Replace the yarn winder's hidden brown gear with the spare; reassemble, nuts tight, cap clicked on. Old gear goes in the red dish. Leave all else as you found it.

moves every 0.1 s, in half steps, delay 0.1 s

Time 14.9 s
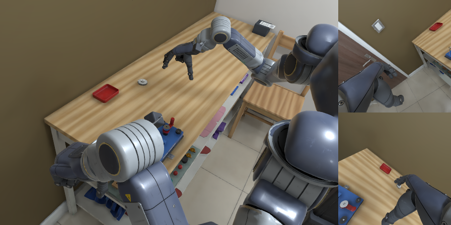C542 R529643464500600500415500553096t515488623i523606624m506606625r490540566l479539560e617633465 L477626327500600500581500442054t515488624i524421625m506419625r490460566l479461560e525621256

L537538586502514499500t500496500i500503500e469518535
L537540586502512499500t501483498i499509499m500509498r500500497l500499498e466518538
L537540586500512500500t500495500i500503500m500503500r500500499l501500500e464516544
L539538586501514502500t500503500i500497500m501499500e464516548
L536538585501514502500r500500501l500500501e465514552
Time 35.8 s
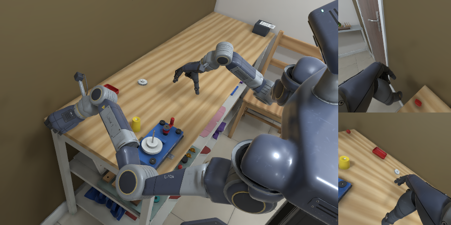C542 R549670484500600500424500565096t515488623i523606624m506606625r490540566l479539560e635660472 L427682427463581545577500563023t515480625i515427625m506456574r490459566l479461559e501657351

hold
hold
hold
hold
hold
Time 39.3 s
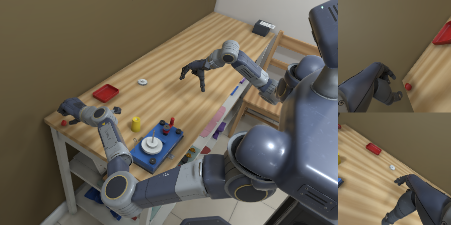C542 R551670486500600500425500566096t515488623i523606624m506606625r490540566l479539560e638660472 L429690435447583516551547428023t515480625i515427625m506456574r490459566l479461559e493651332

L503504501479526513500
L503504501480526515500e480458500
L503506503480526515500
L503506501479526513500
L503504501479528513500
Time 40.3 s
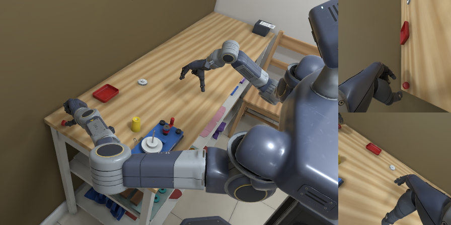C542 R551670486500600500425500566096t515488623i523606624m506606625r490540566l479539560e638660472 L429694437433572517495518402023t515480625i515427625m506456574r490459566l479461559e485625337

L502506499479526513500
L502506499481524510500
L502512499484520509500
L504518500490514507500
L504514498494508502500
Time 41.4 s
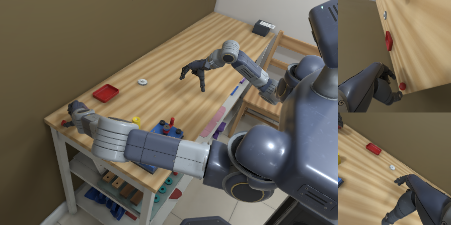C542 R551670485500600500425500566096t515488623i523606624m506606625r490540566l479539560e638660472 L428698437430568520473500404023t515480625i515427625m506456574r490459566l479461559e486618347

L483520505500496500500
L483520505
L484518504500498500500
L486514502
L494506501501498502500
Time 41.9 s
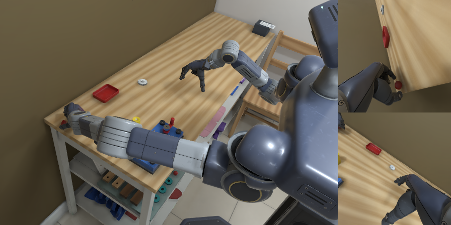C542 R551670486500600500425500566096t515488623i523606624m506606625r490540566l479539560e638660472 L423704439429569518475500403023t515480625i515427625m506456574r490459566l479461559e489623354

L499502498
hold
hold
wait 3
L504498498
hold
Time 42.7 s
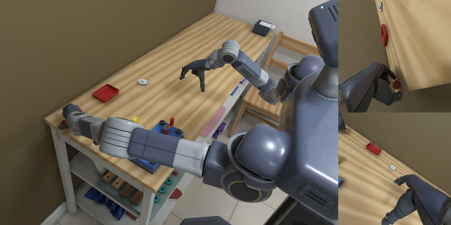C542 R551670486500600500425500566096t515488623i523606624m506606625r490540566l479539560e638660472 L422705439429568517476500403023t515480625i515427625m506456574r490459566l479461559e489624354

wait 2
Lt500493500i500504500
hold
Li500504500
Lt500494500i500504500
Lt500495500i500504500
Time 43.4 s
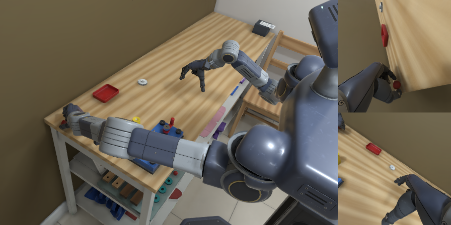C542 R551670486500600500425500566096t515488623i523606624m506606625r490540566l479539560e638660472 L422705439429568517476500403015t515473625i515431625m506456574r490459566l479461559e489624354

Lt500495500i500504500
Lt500495500i500504500
Lt500498499i500501500
Lt501493498i501506499m500500499r500500499l500500499
Lt501489496i502512497m500500497r500500497l500500497
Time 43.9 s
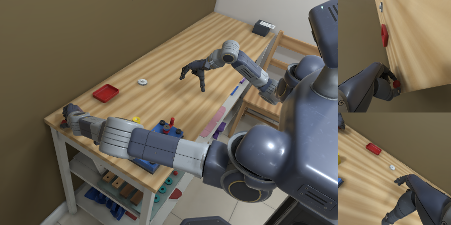C542 R551670486500600500425500566096t515488623i523606624m506606625r490540566l479539560e638660472 L422705439429568517476500403009t515469625i515433626m506456574r490459566l479461559e489624354

Lt501486495i502515495
Lt501487496m500500497r500500497l501500497
L504490498t501486496i501514496m500500497r500500497l501499498
L506476498m500500497l501499498
L509468496m500500497r500500497l500500498
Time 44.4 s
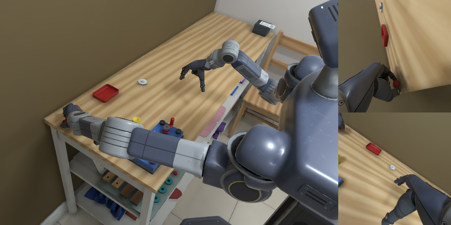C542 R551670486500600500425500566096t515488623i523606624m506606625r490540566l479539560e638660472 L423703440429568517476500403007t515467624i515435625m506456570r490460562l479460555e488622353

L514470496501500497500m500500497l500500498
L516476497502496490500m500500497r500499497l500500498
L516484496504492483500
L517490495505488476500m500500497r500499498l500499498
L522494491507486471500
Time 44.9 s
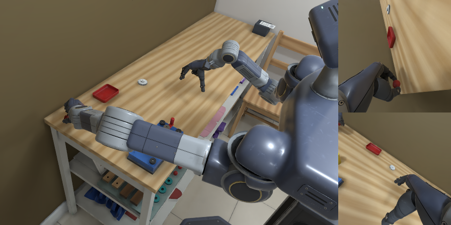C542 R551670486500600500425500566096t515488623i523606624m506606625r490540566l479539560e638660472 L426697439435574516480504402007t515467624i515435625m506456566r490459558l479460553e488612354

L524494490508486468500m500499498r499499498
L523496488506486467500
L524496490506486469500
L526496489508484468500
L523496488507484466500
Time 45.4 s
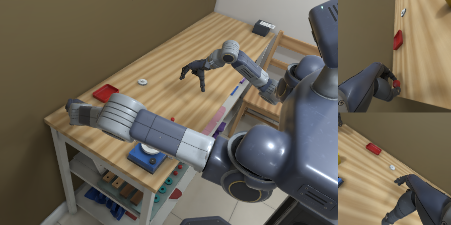C542 R551670486500600500425500566096t515488623i523606624m506606625r490540566l479539560e638660472 L433697437457589514497514401007t515467624i515435625m506455563r490458556l478459551e488607353

L523496488506484467500
L524498490506486469500
L524498490508486468500e496504486
L523498488508484468500e492510482
L526498489508484468500e495506483
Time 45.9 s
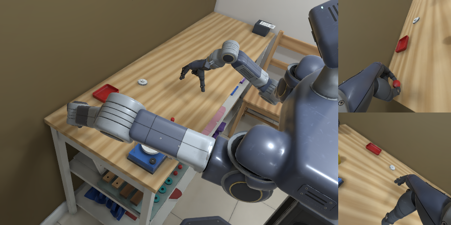C542 R551670486500600500425500566096t515488623i523606624m506606625r490540566l479539560e638660472 L441697434485598516516518403007t515467624i515435625m506455563r490458556l478459551e487606349

L526498489508486468500e495508483
L524498490508486468500e497508482
L523500488506486469500e495512483
L523500488506486467500e496514480
L523500488507486466500e495518478
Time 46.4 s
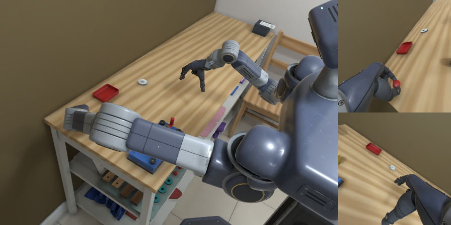C542 R551670486500600500425500566096t515488623i523606624m506606625r490540566l479539560e638660472 L448697432512597522535517408007t515467624i515435625m506455563r490458556l478459551e486608343

L525500487508486468500e495518474
L525500487506484469500e495518474
L526502489506484469500e495522478
L523502488508486468500e497524477
L523502488508486468500e496526480
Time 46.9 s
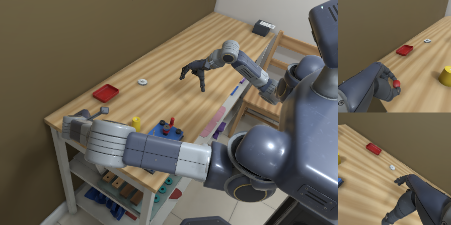C542 R551670485500600500425500566096t515488623i523606624m506606625r490540566l479539560e638660472 L456697429537587532553509415007t515467624i515435625m506455563r490458556l478459551e484613336

L520502491505488472500e498522481
L516506491505490476500e501520487
L512510493504492485500t500487496i502515495r500499499l500499500
L508514494501496493500
L507518497
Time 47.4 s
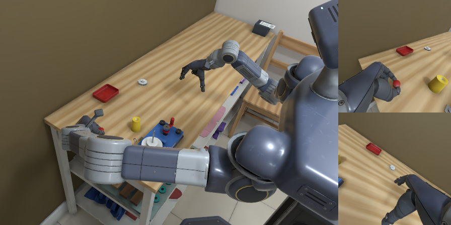C542 R551670485500600500425500566096t515488623i523606624m506606625r490540566l479539560e638660472 L460699427551576540562500421007t515467624i515435625m506455563r490458556l478459551e484618332

L504518498
L502518499
L502518499
L502514499
hold
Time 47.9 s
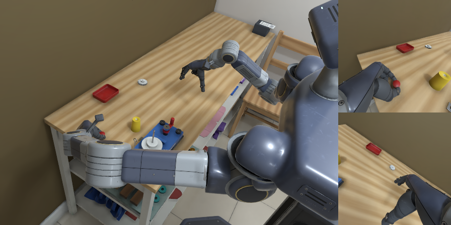C542 R551670486500600500425500566096t515488623i523606624m506606625r490540566l479539560e638660472 L461704427552575540562500421007t514468624i515436625m506455563r490457556l478458551e484622333

hold
hold
hold
Lt502490497i502510497
Lt501496499i501504499
Lt500501500i500499500
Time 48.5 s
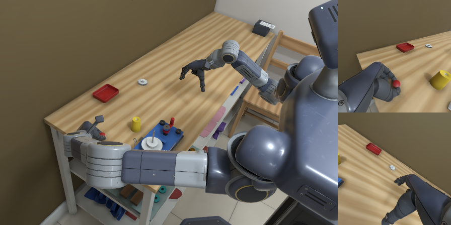C542 R551670485500600500425500566096t515488623i523606624m506606625r490540566l479539560e638660472 L461705427552575540562500421008t515468624i515435625m506455563r490457556l478458551e484622333

Lt500502500i500498500
Lt500503500i500497500
Lt500504500i500496500
Lt500510500i500492500m500501505r500502504l501502502
Li500495500m500502507r500501504l500501503
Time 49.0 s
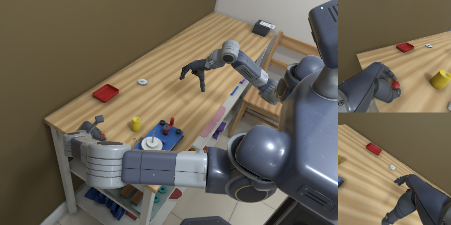C542 R551670485500600500425500566096t515488623i523606624m506606625r490540566l479539560e638660472 L461705427552575540562500421017t514474624i515429625m506456564r490458556l478459551e484622333

Lm500502507r500502507l501502506
Lm500500506
Lm500499504r500500504l500500502
Lm500499503r500500502l500500502
L501496497r500500502
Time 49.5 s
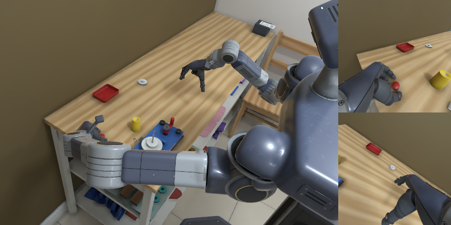C542 R551670485500600500425500566096t515488623i523606624m506606625r490540566l479539560e638660472 L461705427552575540562500421024t514480624i515426625m506457573r490459564l478460557e484622333

L497482493r500500502
L492468491l501500501
L494464492499500503500r500500501l501500501
L498466496496502506500
L505472502493506514500
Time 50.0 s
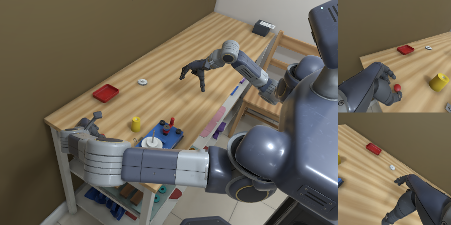C542 R551670485500600500425500566096t515488623i523606624m506606625r490540566l479539560e638660472 L459698426550577539561500421024t514480624i515426625m506457574r490459566l479461559e484615331

L509476507488510523500
L515478509485512526500
L518478512483512527500
L519480514482512529500
L518480512482512529500
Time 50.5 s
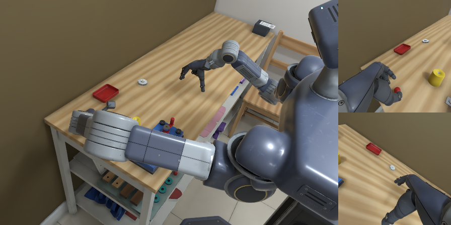C542 R551670485500600500425500566096t515488623i523606624m506606625r490540566l479539560e638660472 L462693428532592522552502415024t514480624i515426625m506457574r490459566l479461559e486600339

L520478511482510529500
L520480511482510529500
L518480512483512527500e527456543
L518482512485512526500e520472526
L515484509488510523500e516480522
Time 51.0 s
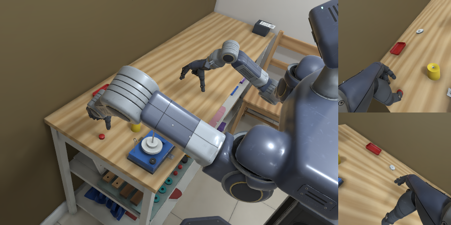C542 R551670486500600500425500566096t515488623i523606624m506606625r490540566l479539560e638660472 L466688431507600505542501409024t514480624i515426625m506457574r490459566l479461559e494585350

L509488505491508515500e511488515
L503492501494504507500e503498507
hold
hold
hold
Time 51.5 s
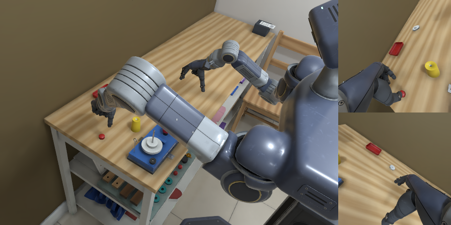C542 R551670486500600500425500566096t515488623i523606624m506606625r490540566l479539560e638660472 L467686432501600500539500408024t514480624i515426625m506457574r490459566l479461559e495583352

R501494497 L501496497
R501484497e498484501 L502486499e499488503
R502470499e500470500 L502470499e499472503
R502458499e498460501 L501456497e500462500
R501448497e493454505 L503448497e500456496
R501448497e493454505 L501448497e499458498
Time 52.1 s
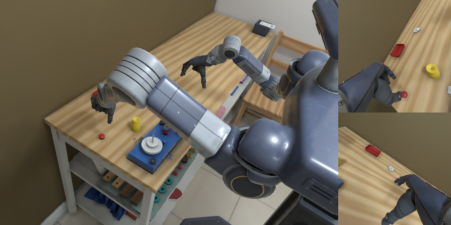C542 R551662486500600500425500566096t515488623i523606624m506606625r490540566l479539560e637651473 L467678432501600500539500408024t514480624i515426625m506457574r490459566l479461559e496574352

R501458497e496458502 L501458497e498464501
R501462497e500460500 L501464497e498466501
R501460497e498460501 L501462497e498466501
R501460497e498460501 L501460497e498464501
R501460497e498460501 L501460497e498464501
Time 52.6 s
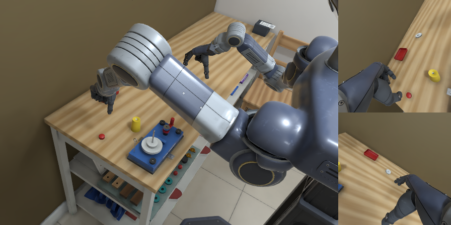C542 R551650486500600500425500566096t515488623i523606624m506606625r490540566l479539560e637640473 L467667432501600500539500408024t514480624i515426625m506457574r490459566l479461559e496563352

R501462497e497462499 L502460499e498466501
R501468497e500466496 L502468499e497470503
R501482497e502476495 L501482497e495482504
R502494499 L501494497e496496502
Le498504501
